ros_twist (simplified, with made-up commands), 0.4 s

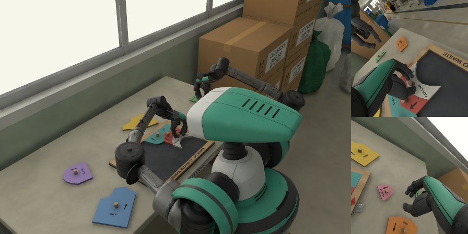R 482 -431 127, 0 0 -100, 94 -35 0, 23, tips 15 28 125, 23 65 125, 6 66 126, -10 40 66, -22 39 59. L 467 -228 35, -3 0 -100, 22 98 -1, 22, tips 15 -28 125, 23 -65 125, 7 -65 125, -10 -40 65, -22 -40 57. Base. Camera -188 719 891, 48 -68 -55, -81 -59 1

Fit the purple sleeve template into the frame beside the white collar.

right_twist: {linear: {x: 0.000, y: 0.000, z: 0.000}, angular: {x: 0.00, y: 0.00, z: 0.00}}
right_gripper: {position: 0.023}
right_thumb: {thumb_x: 0.000, thumb_y: 0.000, thumb_z: 0.000}
right_index: {index_x: 0.000, index_y: 0.000, index_z: 0.000}
right_middle: {middle_x: 0.000, middle_y: 0.000, middle_z: 0.000}
right_ring: {ring_x: 0.000, ring_y: 0.000, ring_z: 0.000}
right_little: {little_x: 0.000, little_y: 0.000, little_z: 0.000}
left_twist: {linear: {x: 0.005, y: 0.004, z: 0.051}, angular: {x: 0.02, y: 0.01, z: 0.04}}
left_gripper: {position: 0.022}
left_thumb: {thumb_x: 0.000, thumb_y: 0.000, thumb_z: 0.000}
left_index: {index_x: 0.000, index_y: 0.000, index_z: 0.000}
left_middle: {middle_x: 0.000, middle_y: 0.000, middle_z: 0.000}
left_ring: {ring_x: 0.000, ring_y: 0.000, ring_z: 0.002}
left_little: {little_x: 0.000, little_y: 0.000, little_z: 0.002}
cmd_vel: {linear: {x: 0.000, y: 0.000}, angular: {z: 0.000}}
